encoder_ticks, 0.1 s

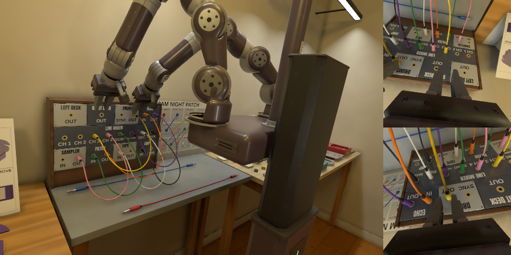R joints -56 46 1 89 116 -37 -73, 468 200 307, 65 0 -76, 0 100 0, 22. L joints 43 10 16 129 -75 -27 37, 405 375 335, 64 0 -76, 1 100 1, 22. Torso joints 833. Base. Camera -372 647 456, 72 -66 -21, -65 -75 12
1412,2571,2061,3061,3370,1631,1216,22,2534,2161,2233,3521,1196,1741,2470,22,833,0,0,2048

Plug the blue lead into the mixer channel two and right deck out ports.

1410,2498,2074,3134,3363,1621,1247,22,2533,2161,2233,3521,1197,1741,2470,22,833,0,0,2048
